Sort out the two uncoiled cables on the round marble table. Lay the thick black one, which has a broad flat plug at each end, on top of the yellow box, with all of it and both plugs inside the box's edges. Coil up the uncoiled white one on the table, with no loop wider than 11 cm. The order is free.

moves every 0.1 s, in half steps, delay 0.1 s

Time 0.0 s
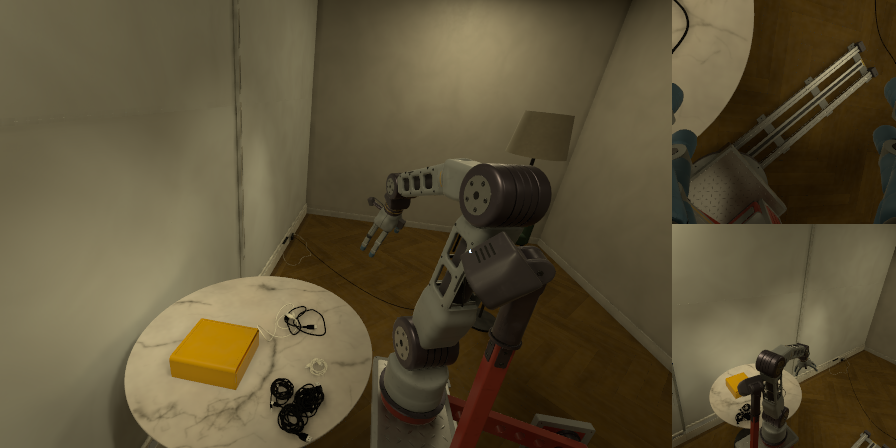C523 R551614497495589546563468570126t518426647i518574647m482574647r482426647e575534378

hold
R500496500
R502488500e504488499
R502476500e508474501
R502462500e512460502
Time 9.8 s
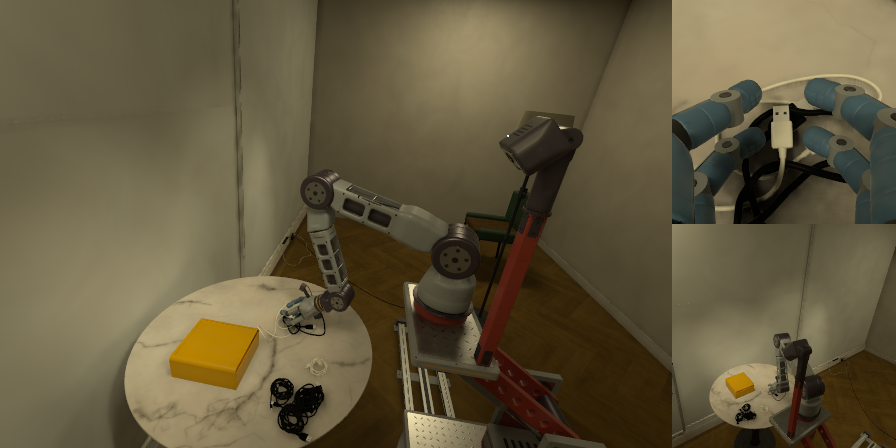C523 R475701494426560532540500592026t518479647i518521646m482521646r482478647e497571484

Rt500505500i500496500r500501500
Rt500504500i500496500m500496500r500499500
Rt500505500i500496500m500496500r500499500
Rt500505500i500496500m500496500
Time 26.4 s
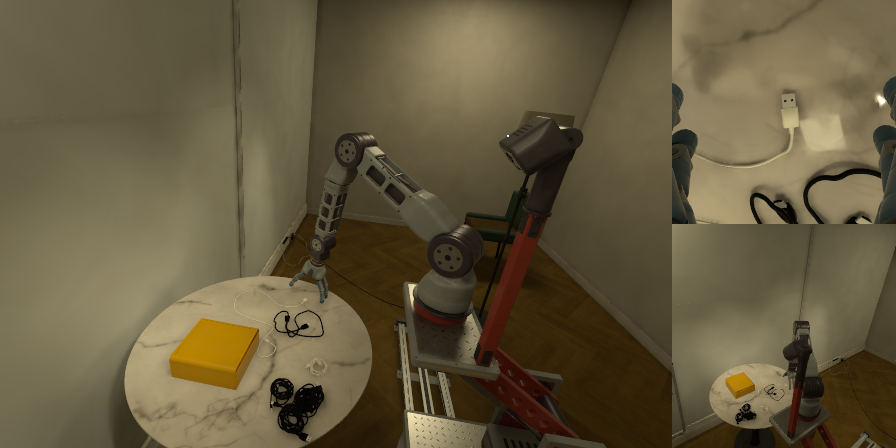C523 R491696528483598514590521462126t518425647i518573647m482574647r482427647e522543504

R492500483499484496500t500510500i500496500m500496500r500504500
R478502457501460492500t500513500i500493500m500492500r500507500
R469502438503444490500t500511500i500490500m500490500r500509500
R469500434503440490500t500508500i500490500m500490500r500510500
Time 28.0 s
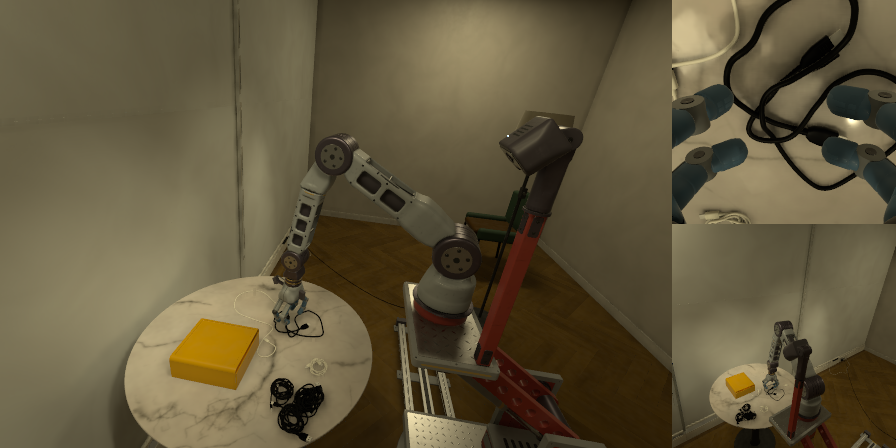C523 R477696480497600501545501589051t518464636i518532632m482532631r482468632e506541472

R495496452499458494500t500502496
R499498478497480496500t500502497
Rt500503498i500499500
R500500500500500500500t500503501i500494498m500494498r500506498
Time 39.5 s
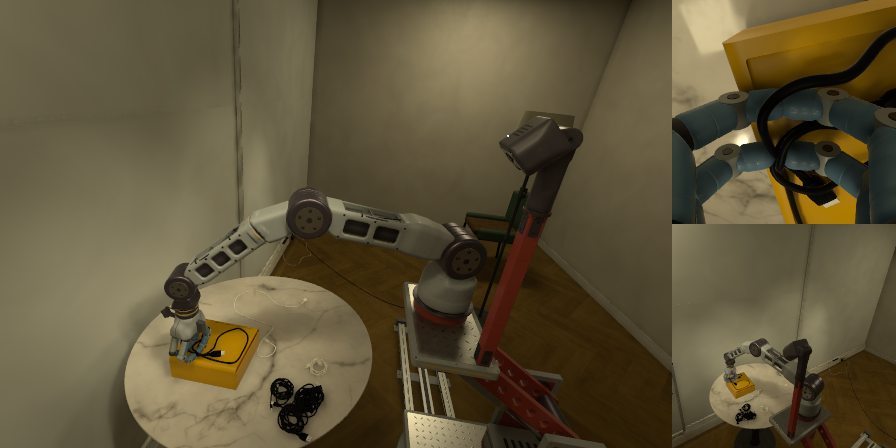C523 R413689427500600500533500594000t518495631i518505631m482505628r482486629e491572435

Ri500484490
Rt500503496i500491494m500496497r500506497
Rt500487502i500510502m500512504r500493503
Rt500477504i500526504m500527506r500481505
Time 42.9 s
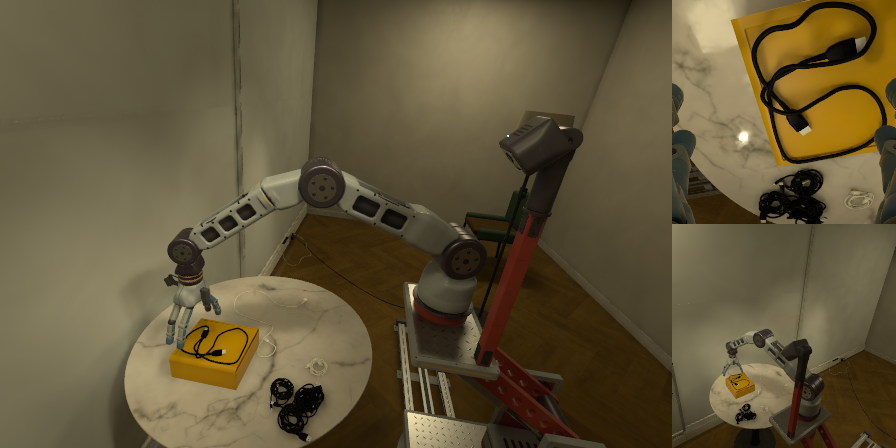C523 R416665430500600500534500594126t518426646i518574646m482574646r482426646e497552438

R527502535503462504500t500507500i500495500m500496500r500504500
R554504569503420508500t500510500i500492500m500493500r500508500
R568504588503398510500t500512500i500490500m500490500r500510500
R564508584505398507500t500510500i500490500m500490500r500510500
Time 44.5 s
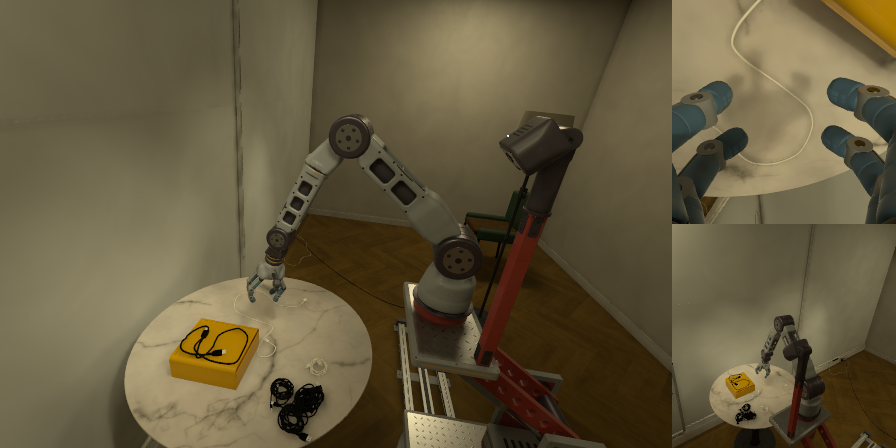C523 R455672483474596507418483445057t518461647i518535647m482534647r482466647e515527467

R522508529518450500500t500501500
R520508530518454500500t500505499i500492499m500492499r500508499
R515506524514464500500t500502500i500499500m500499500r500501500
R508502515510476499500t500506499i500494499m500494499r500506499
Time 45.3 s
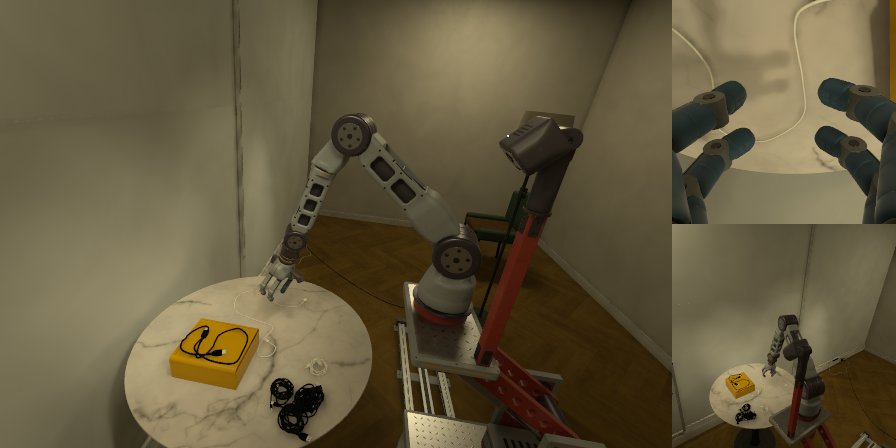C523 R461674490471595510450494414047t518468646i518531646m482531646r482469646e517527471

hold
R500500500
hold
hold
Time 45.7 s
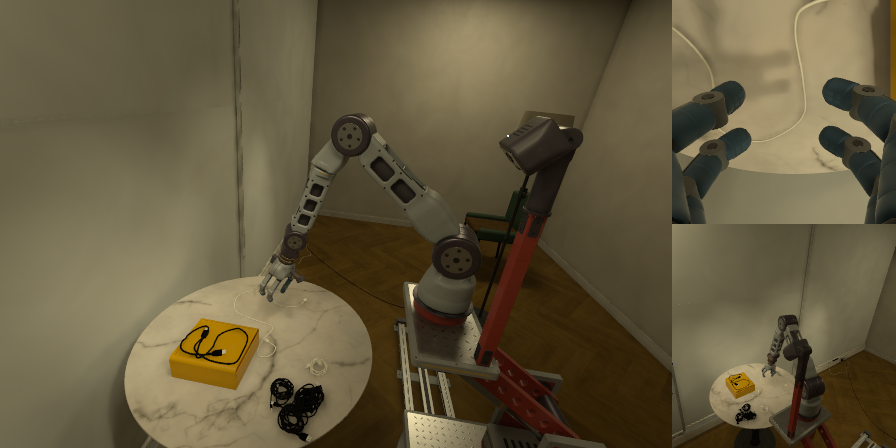C523 R461674490471595510450494413049t518468646i518533647m482533646r482468646e517527471

hold
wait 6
R500500498
hold
R500500498
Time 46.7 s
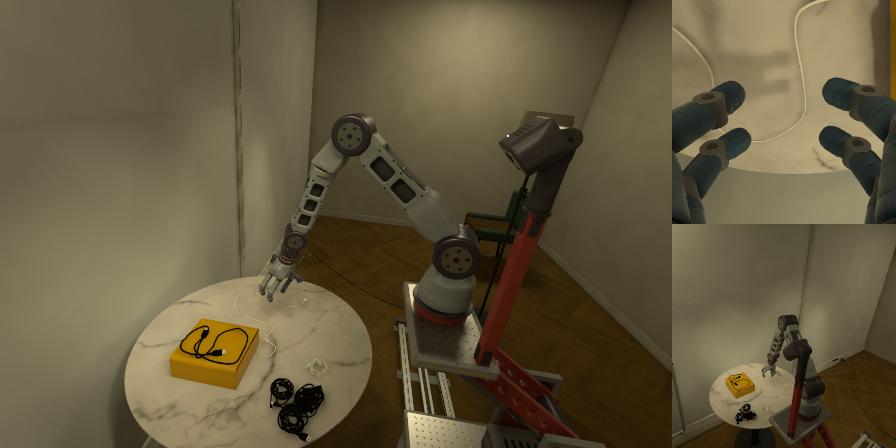C523 R461674490471595510450494413049t518468646i518533647m482533646r482468646e517527471

hold
hold
hold
R503500506502492502500
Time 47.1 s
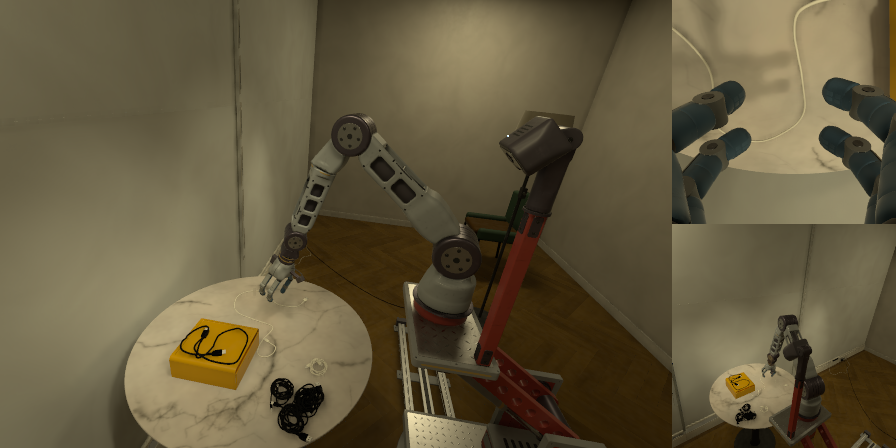C523 R461674490471595510450494413049t518468646i518533647m482533646r482468646e516527471

R506502511504482501500
R508502513506478501500
R507504509506476499500
R507502509504476501500
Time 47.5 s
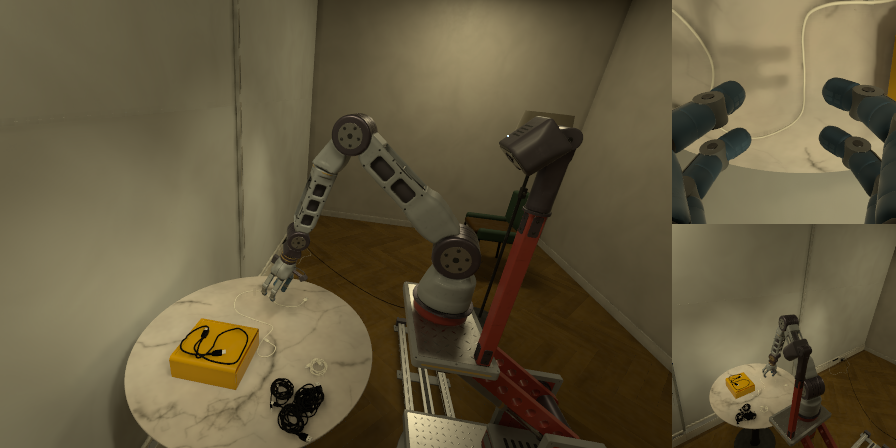C523 R462674491470595509461496408049t518468646i518533647m482533646r482467646e517527473

R506504511504478501500
R508502511504478501500
R510506513508468499500
R517510524516444496500
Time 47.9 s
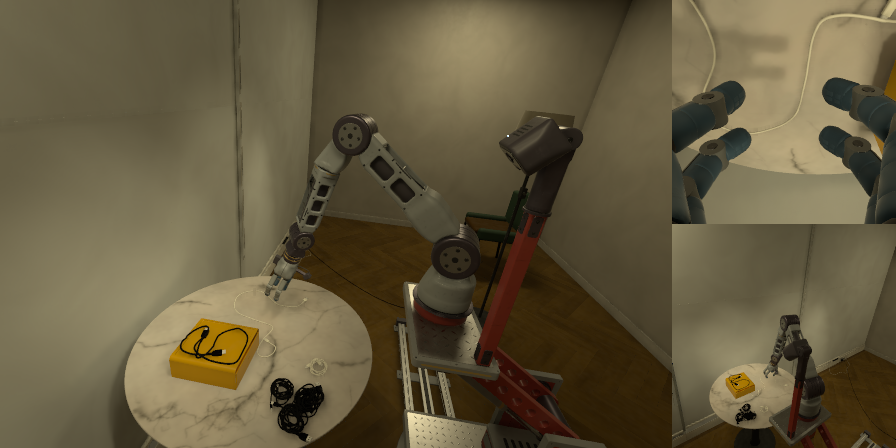C523 R463675494467594507480500402049t518468646i518533647m482533646r482467646e518527476

R523514533524422495500
R525516537525412495500
R527518535525410495500
R525520535524410495500
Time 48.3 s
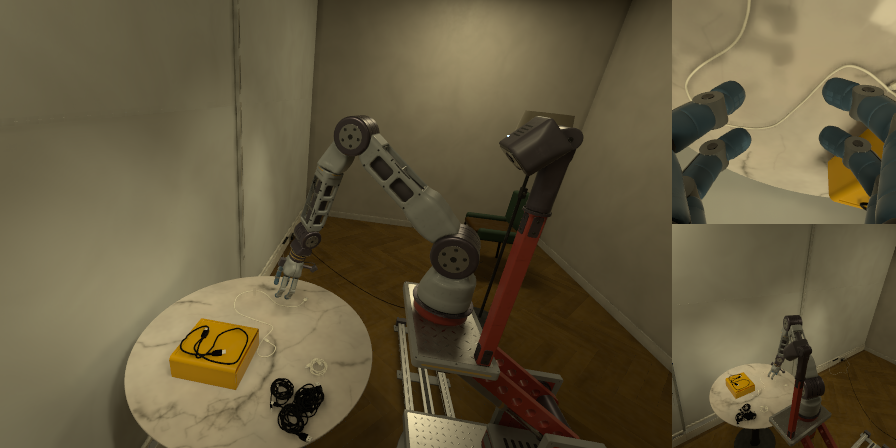C523 R468678500468595504537516409049t518468646i518533647m482533646r482467646e519529483

R525518533524410495500
R523518533524412495500
R520518532524410497500
R520520532522410497500
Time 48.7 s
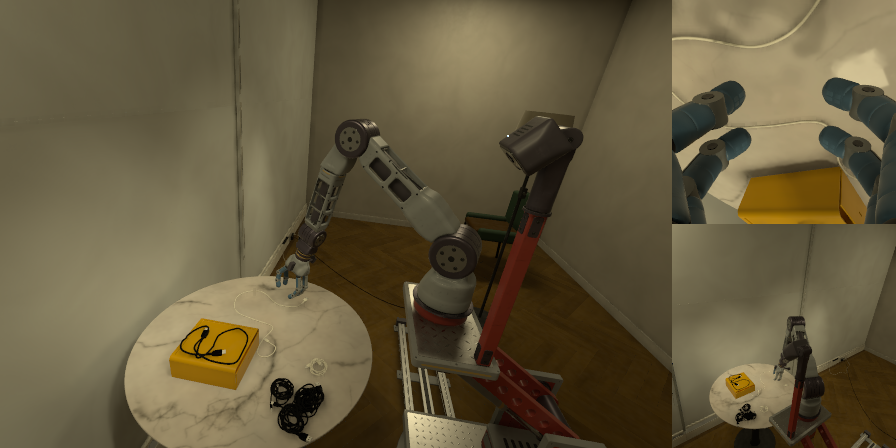C523 R473682507470595499584526452049t518468646i518533647m482533646r482467646e521532490

R520520530522408497500
R520520528522408497500
R518522526520406497500
R518522526520406497500
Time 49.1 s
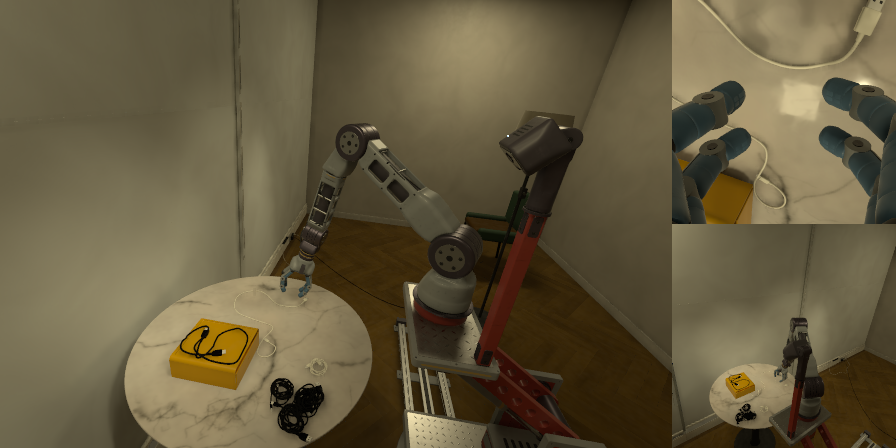C523 R478686512474596494595527517049t518468646i518533647m482533646r482467646e522536497

R515522524520404499500
R515522522520402499500
R513522522520400497500
R513522518522400495500
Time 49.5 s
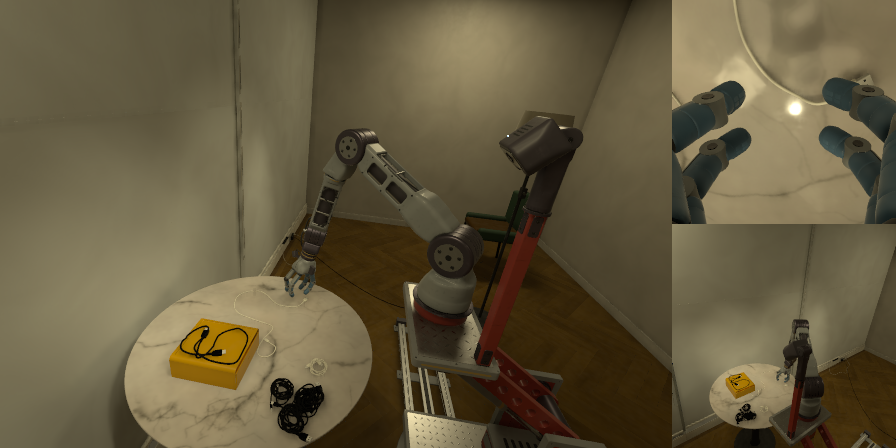C523 R481691517480598491561520577049t518468646i518533647m482533646r482467646e522540501

R510522517522400497500
R510522515522398497500
R508524513520396495500
R505524509519394493500
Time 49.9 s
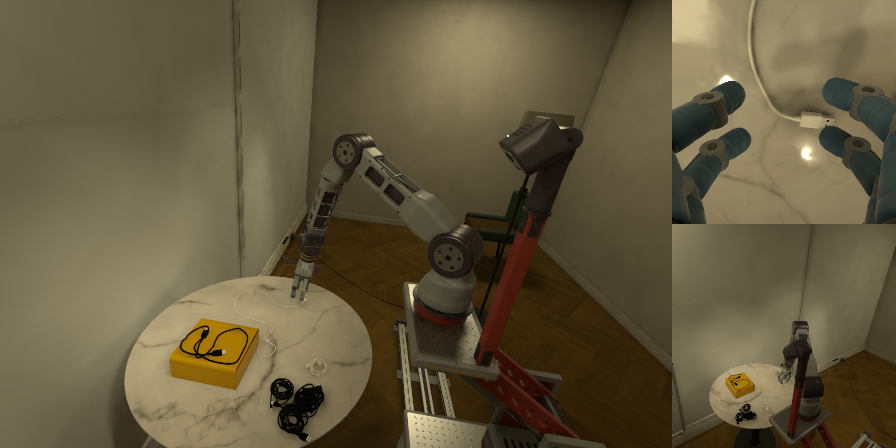C523 R483695520488599493494506600049t518468646i518533647m482533646r482467646e520544503

R503520506515410494500
R502512502510448497500
hold
hold
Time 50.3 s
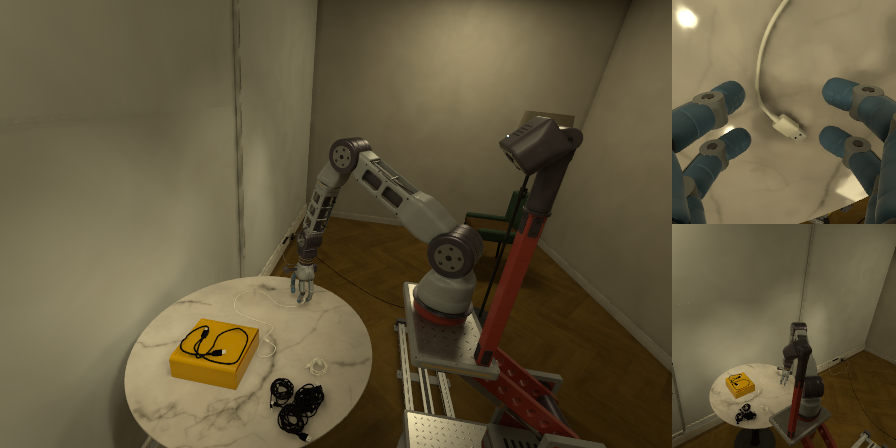C523 R484698521493600496454500589049t518468646i518533647m482533646r482467646e518547502

hold
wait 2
R500498500
R500498502
hold
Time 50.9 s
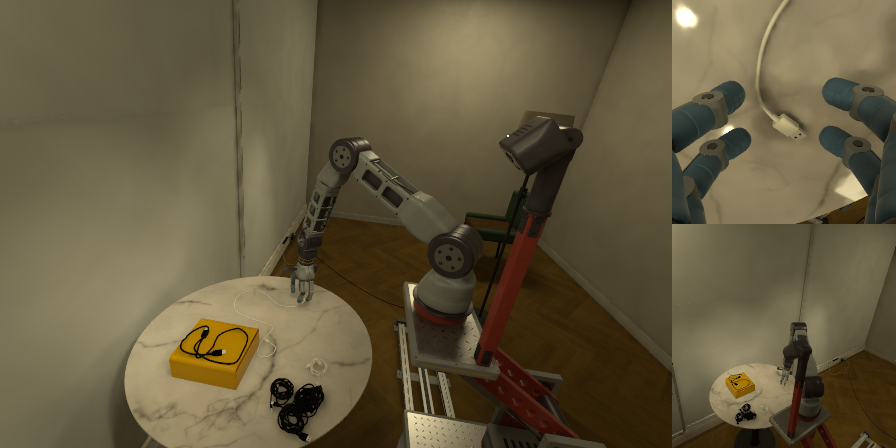C523 R484698521493600497454500589049t518468646i518533647m482533646r482467646e518547502

hold
hold
R505518503500502498500t500497500i500503499m500503500r500497500
R509534507i500503499
R511538509500502498500t500497500i500503500r500497500
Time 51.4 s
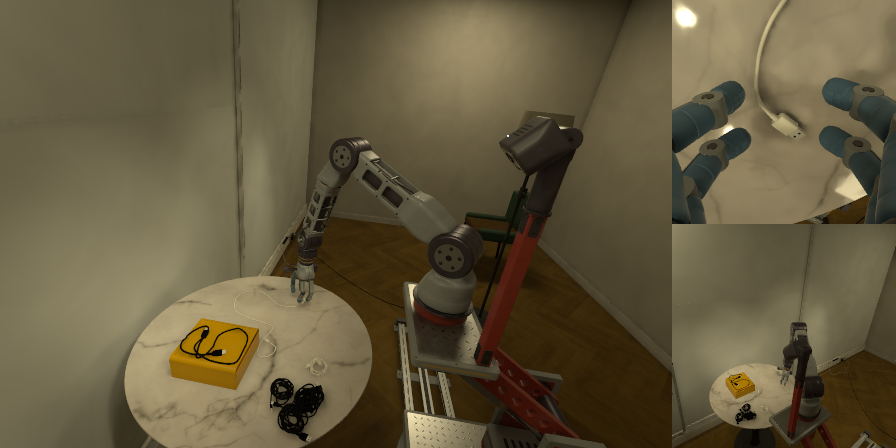C523 R485700522493600496455500589052t518466646i518534646m482534646r482466646e517549503

R507528507
R503520504
R502514500
hold
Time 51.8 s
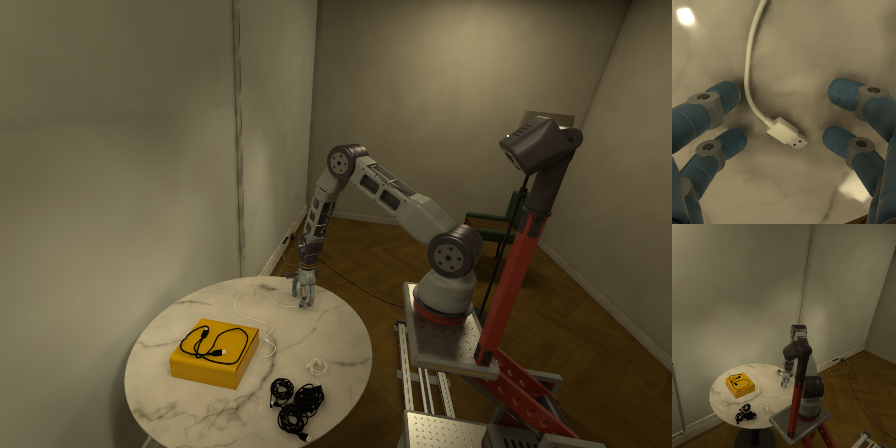C523 R486705523494600496455501590056t518464646i518536647m482536646r482464646e516553505

R500506500
Rr500499501
Rm500500501
hold
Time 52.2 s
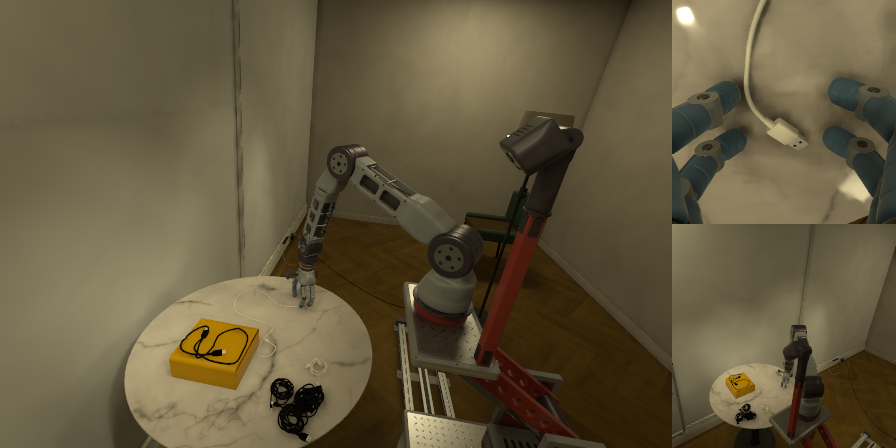C523 R486705523494600497456500590056t518464646i518537647m482535646r482464646e516553505

Rt500503501i500496500m500497501r500503501
Rt500505501i500495500m500495501r500505501
Rt500505500i500495500m500495500
Rt500506500i500495500
Rt500506500i500495500m500495500r500505500
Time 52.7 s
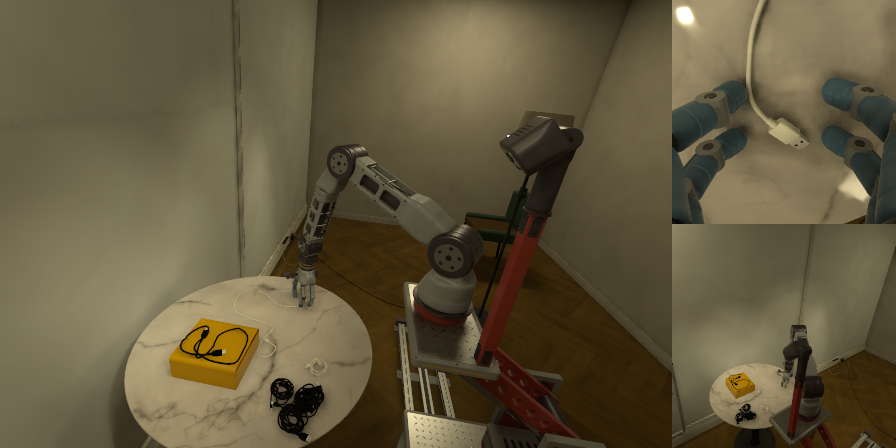C523 R486705523494600497456500590047t518469647i518532647m482534647r482465647e516553505

Rt500505500i500495500m500495500r500505500
Rt500506500i500495500m500495500
Rt500506500i500495500m500495500
Rt500506500i500495500m500495500
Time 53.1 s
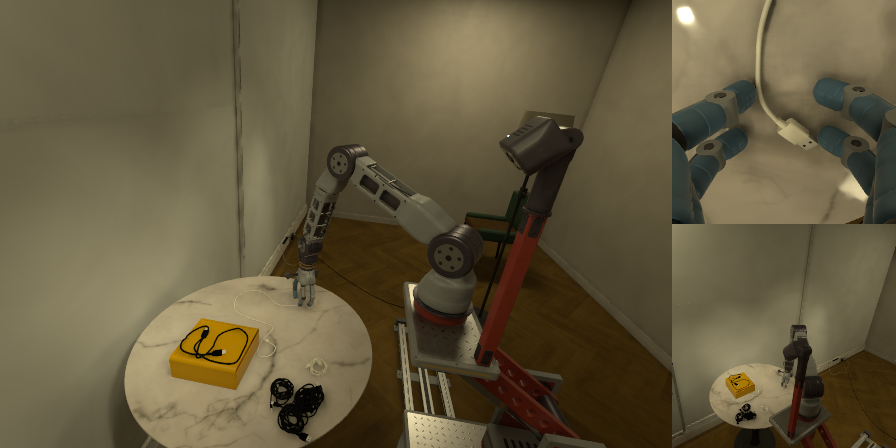C523 R486705523494600497456501590034t518476647i518526647m482532647r482465646e516553505

Rt500506500i500495500m500495500
Rt500506500i500495500m500495500
Rt500506500i500495500m500495500r500501500
Rt500506500i500495500m500495500
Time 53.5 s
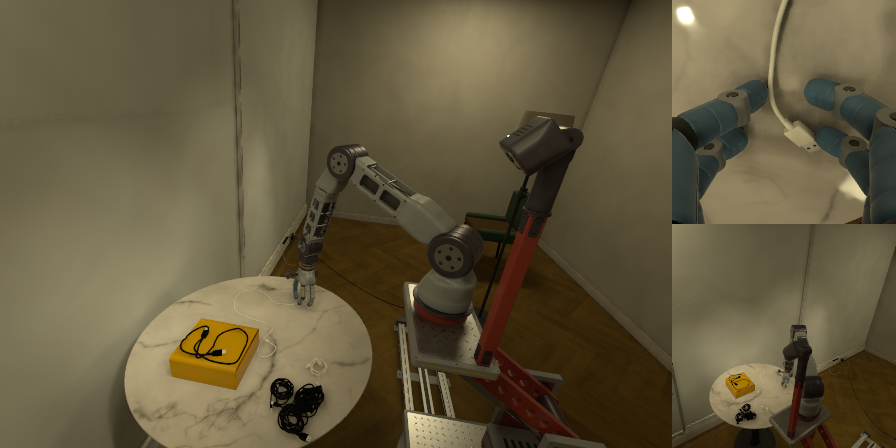C523 R486705523494600497456501590019t518484647i518520647m482530647r482465646e516553505

Rt500506500i500495500m500494500r500501500
Rt500506500i500495500r500500501
Rt500506500i500495500r500500501
Rt500506500i500495500m500494500
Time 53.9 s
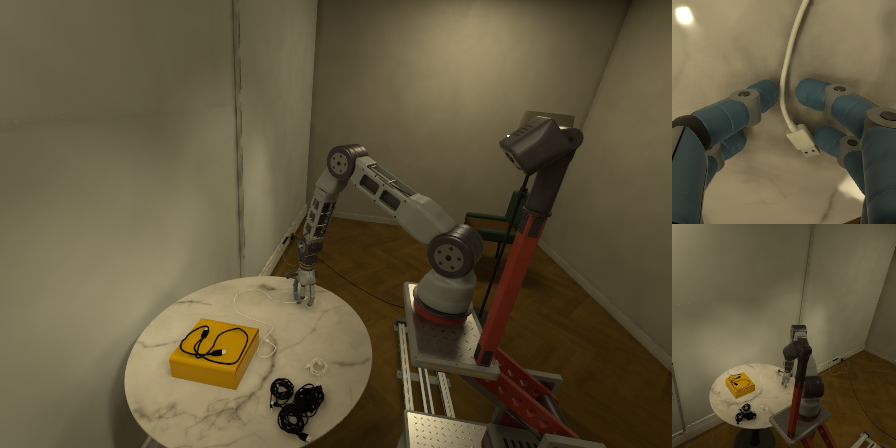C523 R486705523494600497456500590008t518491647i518515647m482529647r482464646e516553505

Rt500506500i500495500m500494500
Rt500506500i500495500
Rt500505499i500494499m500494499
Ri500493499m500493499
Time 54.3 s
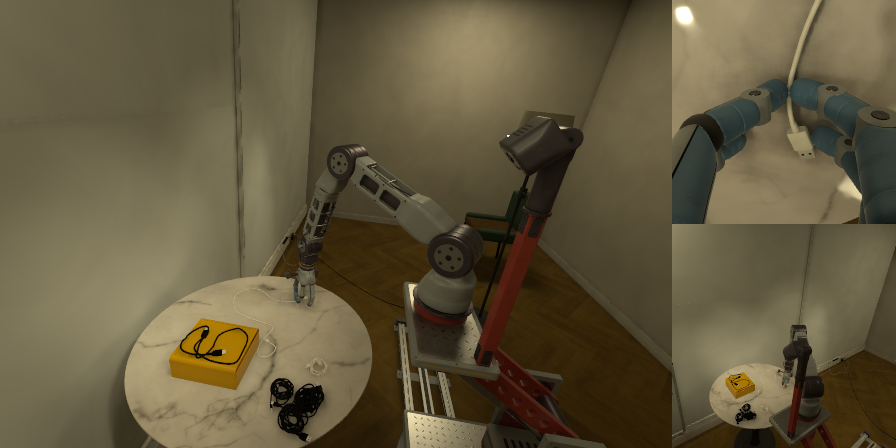C523 R486705523494600497455500590000t518496648i518512648m482527647r482464647e516552505

Ri500492499
Ri500497499m500495500
Rm500495500r500499500
hold
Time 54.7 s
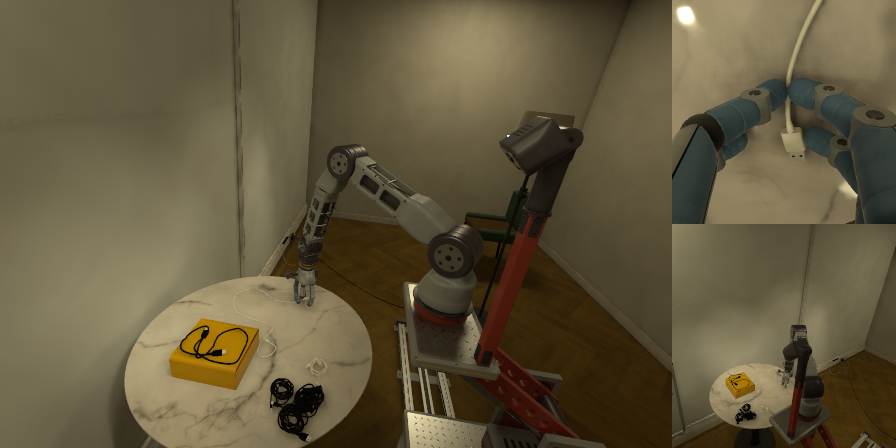C523 R486705523494600496456501590000t518496648i518511648m482521647r482465646e516553505

Rm500495500
Rm500495500
hold
Rm500495500
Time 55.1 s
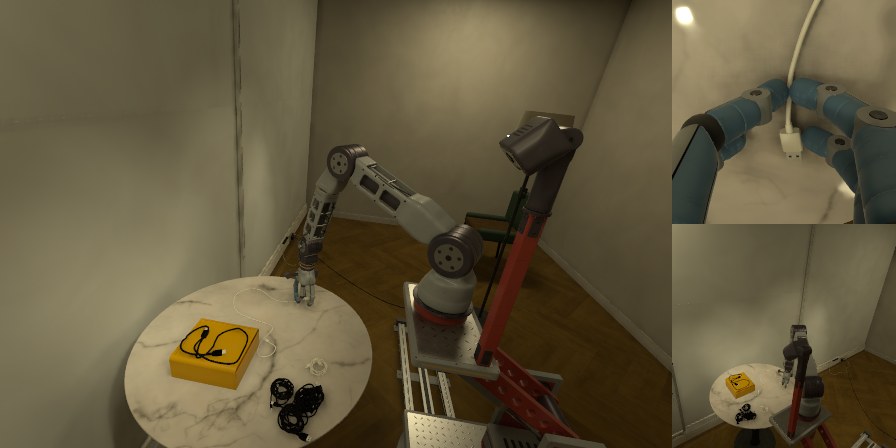C523 R486705523494600497455500590000t518496648i518512648m482520647r482464646e516553505

Rm500494500
hold
hold
Rm500494500
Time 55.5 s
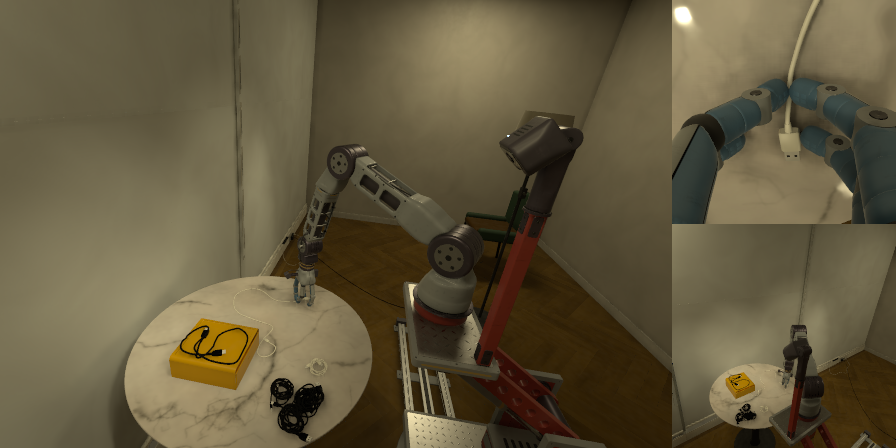C523 R486705523494600497455500590000t518496648i518512648m482519647r482463646e516552505

hold
Rm500493499
Rm500493499
hold
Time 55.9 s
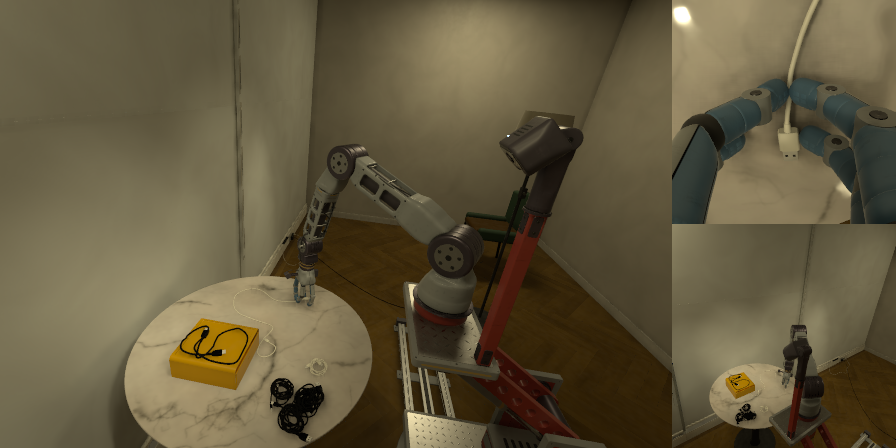C523 R486705523494600498455499589000t518496648i518512648m482517647r482463646e516552505

Rm500494500
Rm500494500r500499501
hold
Rm500494500
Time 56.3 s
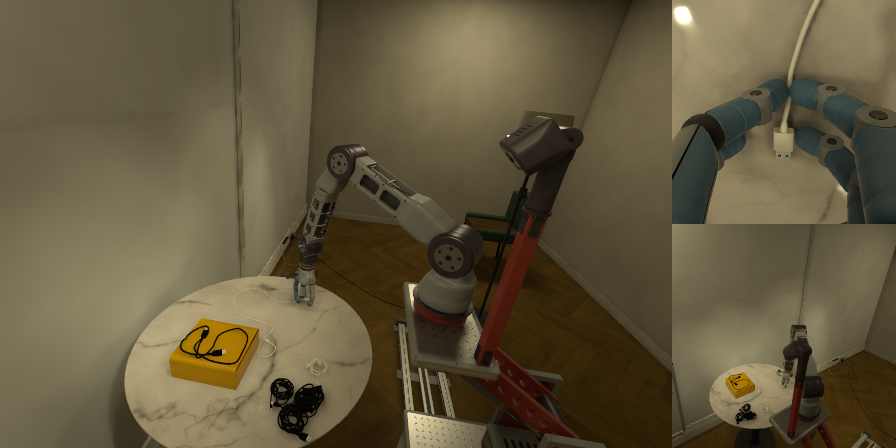C523 R486705523494600497455500589000t518496648i518512648m482515647r482463647e516552505

Rm500493499
Rm500493499
Rm500493499
Rm500494499r500499500
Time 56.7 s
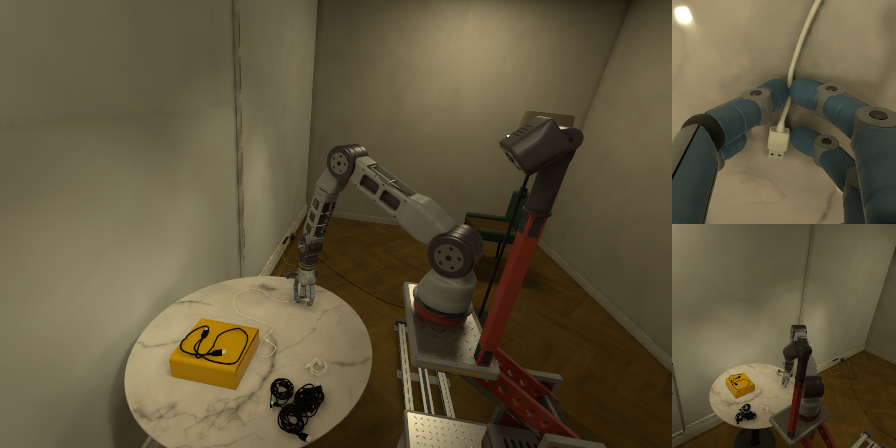C523 R486705523494600497455500589000t518496648i518512648m482510647r482465646e516553505

Rm500495500
Rm500495500
Rm500495500
Rm500495500
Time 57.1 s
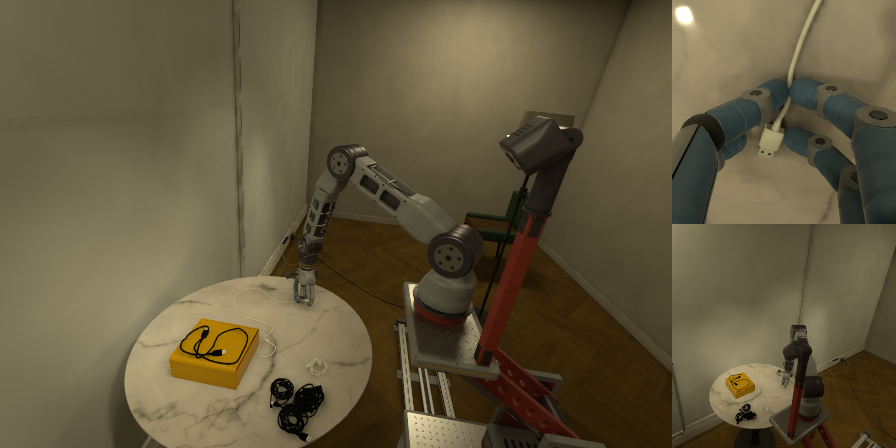C523 R486705523494600497455500589000t518496648i518512648m482506647r482464646e516553505

Rm500494500
Ri500496498m500498499r500501500
Rt500508497i500490496m500493497r500507500
Rt500512494i500484493m500488494r500513498
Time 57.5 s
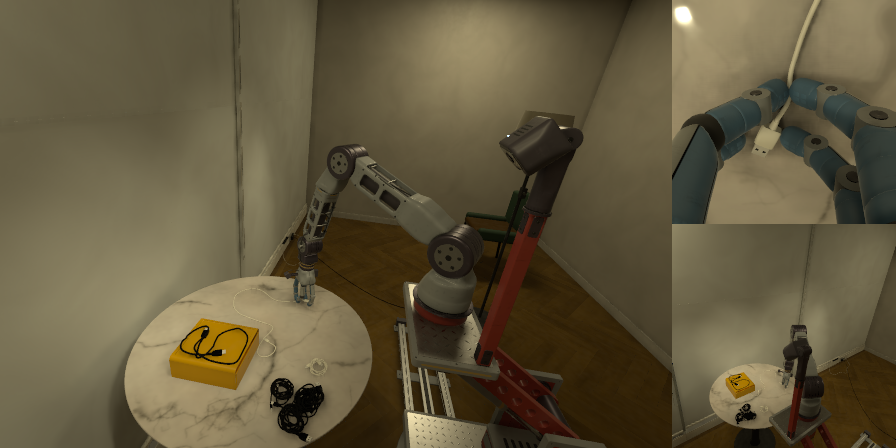C523 R486705523494600497455500589000t518497648i518512648m482503646r482465646e516553505

Rt500513493i500481491m500486493r500516498
Rt500513493i500481491
Rt500512494r500514498
hold
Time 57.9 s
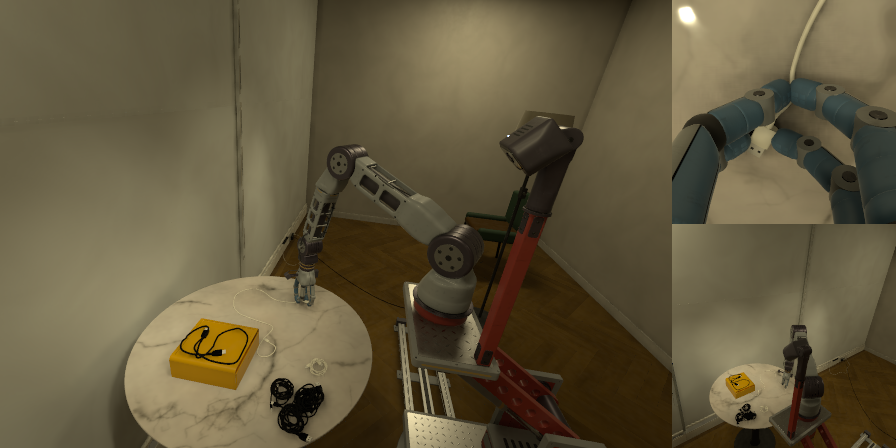C523 R486705522495600496456501590000t518499647i518510647m482498644r482468645e516553505

hold
R500502500499544504500
R502502498497590506500
R503500494495614507500
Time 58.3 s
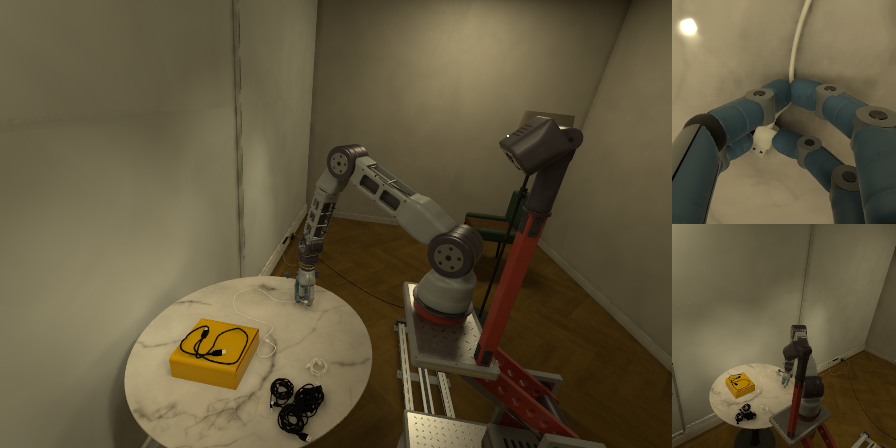C523 R486705522492600497483502598000t518499647i518510647m482499644r482470645e517552505

R505500489495614507500
R506500487493612505500
R508500485492612503500t500510495i500483493m500491496r500509499
R509500481490610501500t500511495i500481492m500490495r500511498
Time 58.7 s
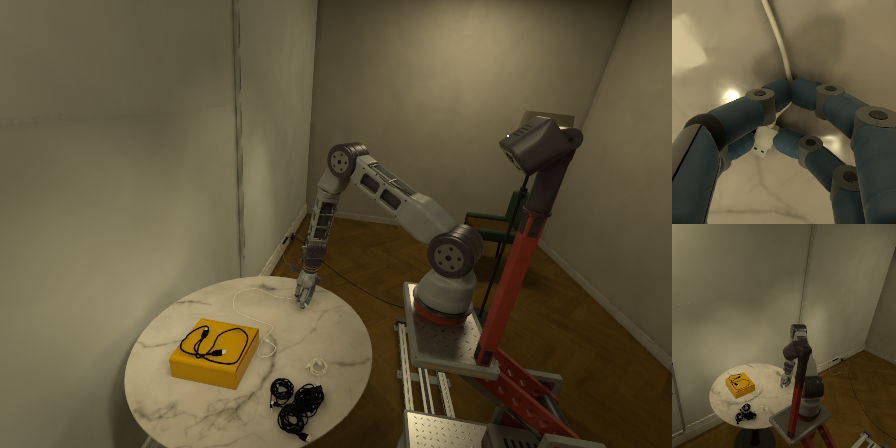C523 R487705520488599500550506587000t518499647i518511647m482499644r482470646e517551504

R509500479488610502500
R513502476486610502500t500512494
R513502476484610500500t500513493
R515504474484610500500t500509496i500487495m500497499r500502500
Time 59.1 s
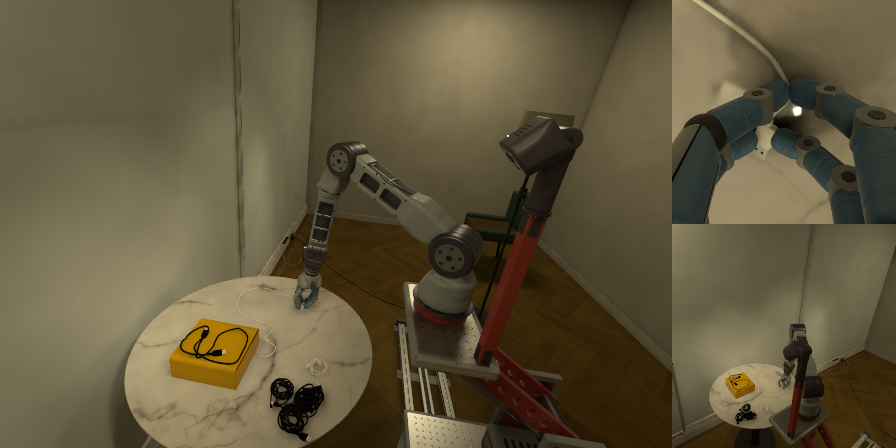C523 R489705516488599501596511526000t518497648i518510648m482497644r482473645e516550502

R512502472484610500500
R514502470486610498500r500501500
R516502470486608498500t501510495i500489495m500496498r500503499
R516504468485608496500i500487495m500495498r500504499
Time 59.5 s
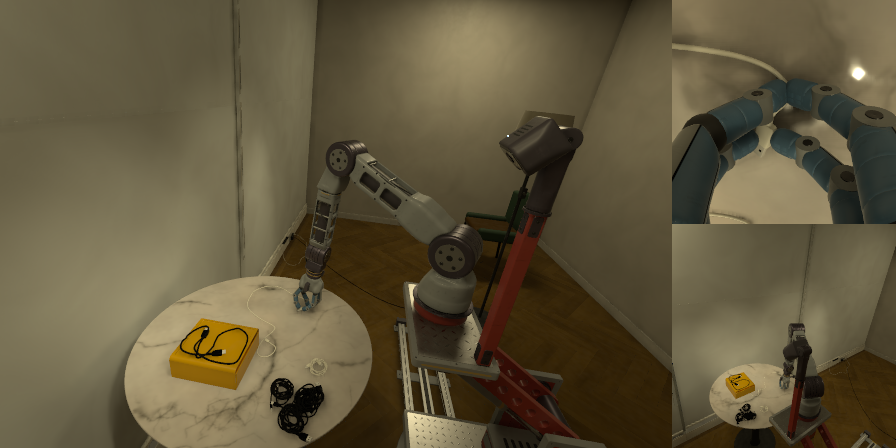C523 R492705511489599500586509450000t518497648i518508647m482497644r482473646e515549500

R518504467485608496500t501512494i500486494m500494497r500506499
R516506468487608496500i500485493m500493496r500507498
R516506470487608496500t501514493i500483492m500492495r500508497
R516506470488608498500r500509497
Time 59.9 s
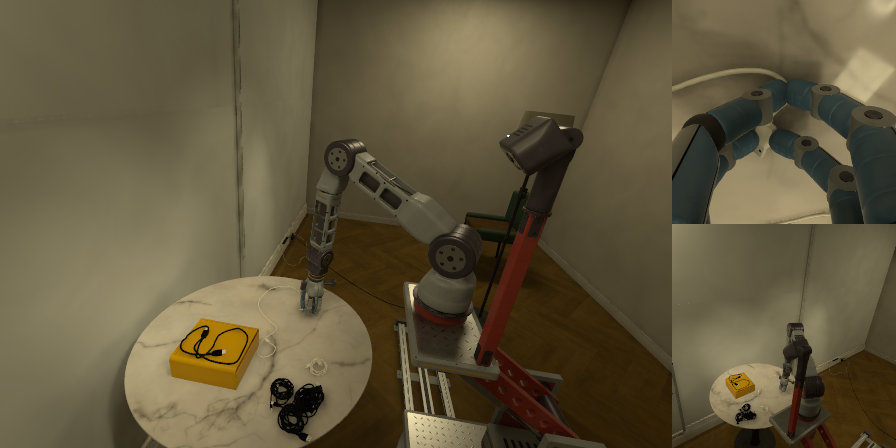C523 R495705505491600499528502404000t518497648i518507647m482496643r482474646e514548497

R514508472490610497500
R512508472491610495500
R510508472492608497500
R511506476492608497500r500509498
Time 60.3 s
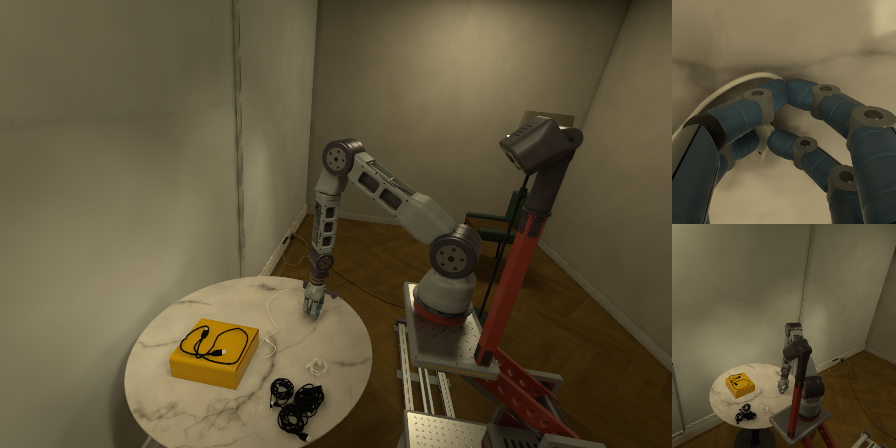C523 R497705500494600499453496412000t518497647i518508647m482495642r482474645e512547494

R511506480494608497500
R510508483495608497500t500509496i500489496m500499501r500501500
R508508485496610499500
R506506487496610499500m500499500
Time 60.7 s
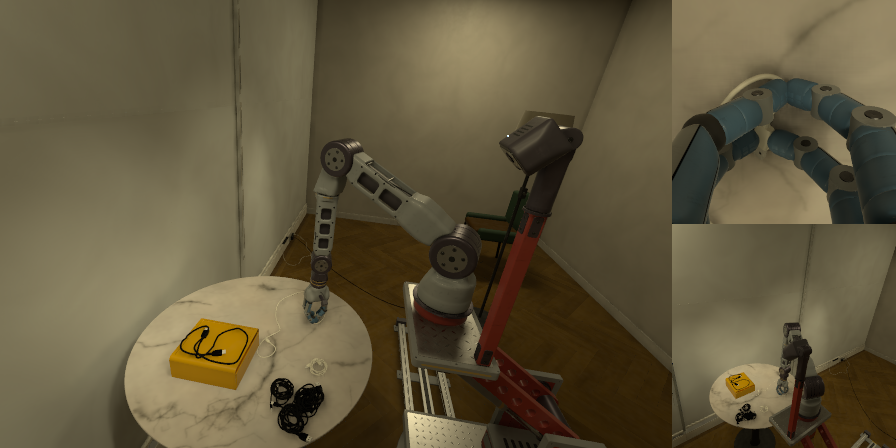C523 R499705496495600500403496478000t518497648i518508647m482497644r482474645e511547491

R507508491496610499500
R505508493498612500500
R505508495498612500500
R505508495498612500500
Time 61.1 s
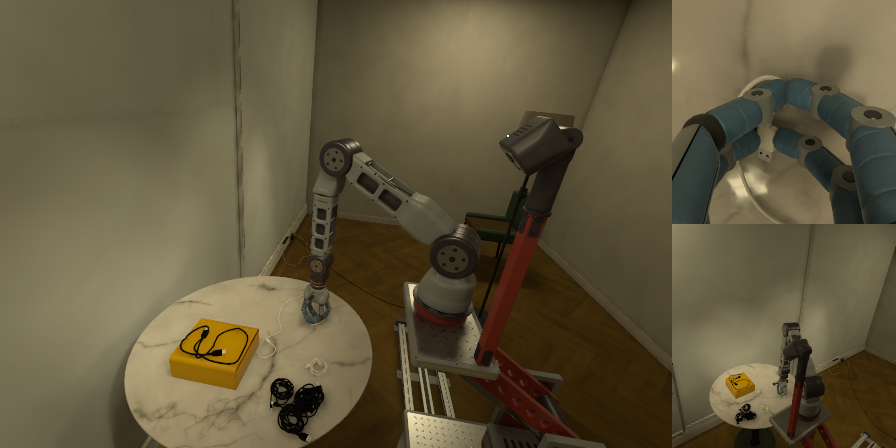C523 R499705495497600502415496553000t518497648i518508647m482499645r482475645e510547490

R501508496498612500500
R499506496500612502500
R498506498500612502500
R496506501500612502500
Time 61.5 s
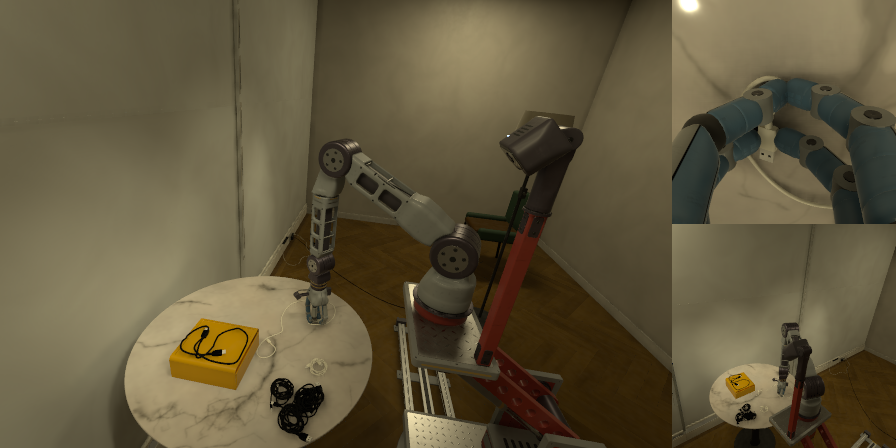C523 R500705495498600503478496597000t518497648i518508648m482500645r482475644e509547489

R494504501501612504500
R494504501503612504500
R494504501503612504500
R494504501503612504500
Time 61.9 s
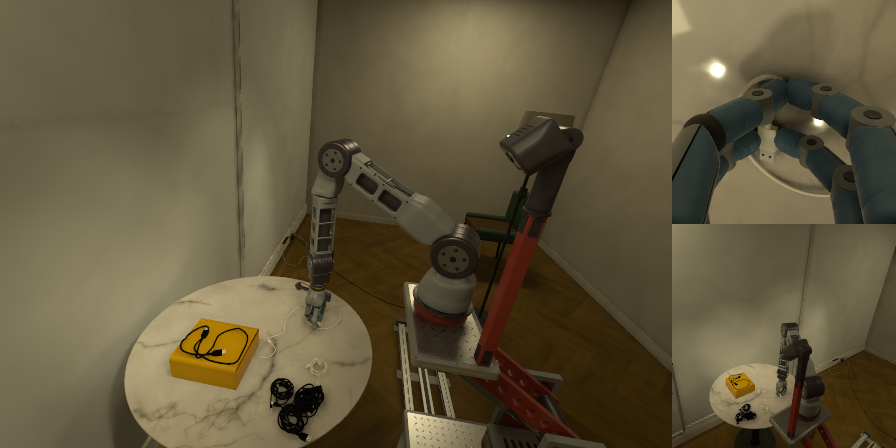C523 R501705495500600505553496584000t518497648i518508648m482501645r482474645e509547488

R492504501503612504500
R494504503503612504500i500488494m500493497r500502500
R494504503503612504500t500510495i500486494m500491496r500504500
R496502503503614504500t500511495i500485493m500490495r500505499
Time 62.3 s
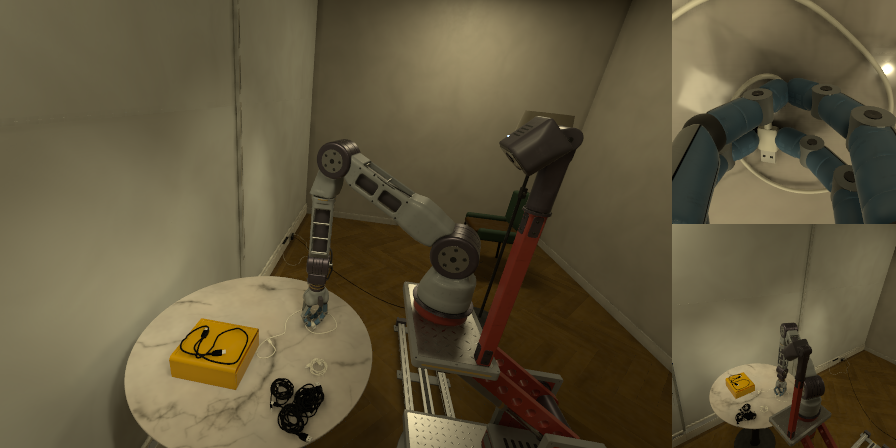C523 R500705494502600505598497522000t518497648i518508648m482501645r482474645e508547487

R496502503503614504500t500512494i500484492m500489494r500507499
R497504505503614504500t500513493i500482491m500488493r500508498
R497504505503612504500t500511495i500484493m500490496r500506499
R499504504503614504500t501508496i500489495m500495498r500501500
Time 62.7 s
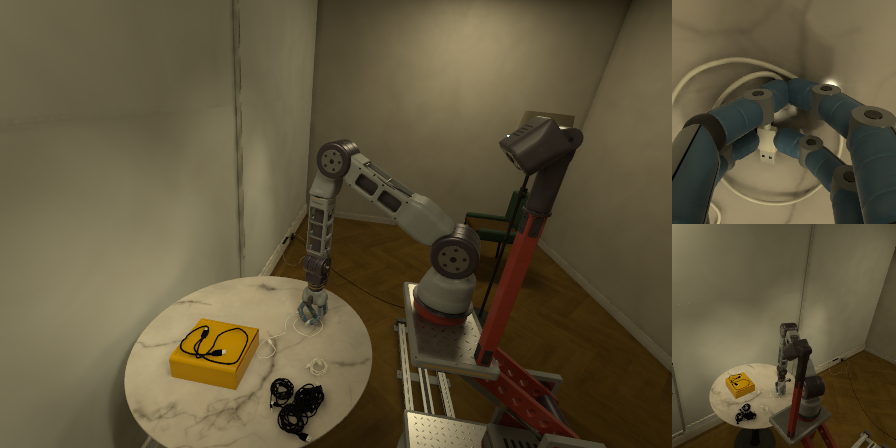C523 R500705495503600505584500445000t518498647i518508647m482500645r482474645e508547487

R498504502503606504500
R500504502502570502500
Rt500510496i500488495m500493497r500503500
Rt500509496i500489495m500494497r500502500
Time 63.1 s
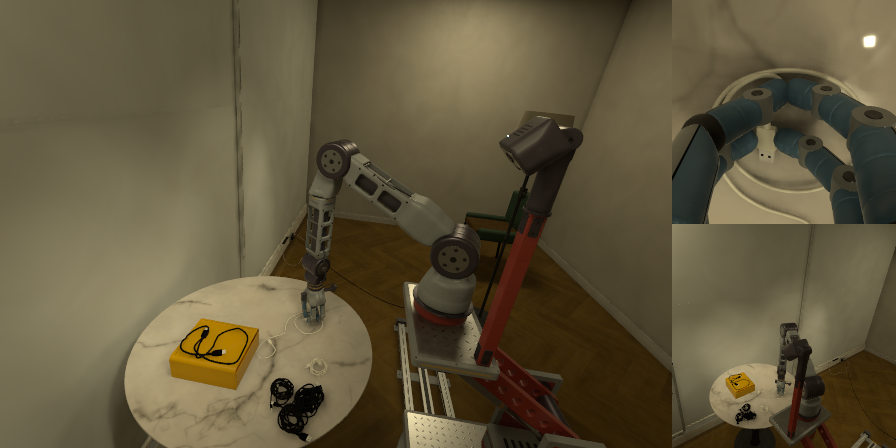C523 R500705495504600505546503411000t518497648i518508647m482500645r482473645e508547487

hold
Rm500495498r500503500
R502502502500522500500
R500502502500566502500
